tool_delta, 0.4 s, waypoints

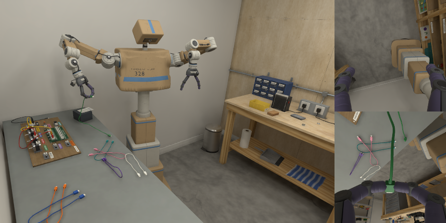R -468 483 1336, 47 88 -8, 25 -4 97, 10, tips 0 -14 129, 0 13 130. L 199 437 1539, 0 100 0, -92 0 -38, 126, tips 0 75 146, 0 -74 147. Base. Camera 814, 2 38 92, 100 -6 0

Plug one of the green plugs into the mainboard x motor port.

R452536414492500480490t500514490i500476483 L500500500500500500500 B500500501
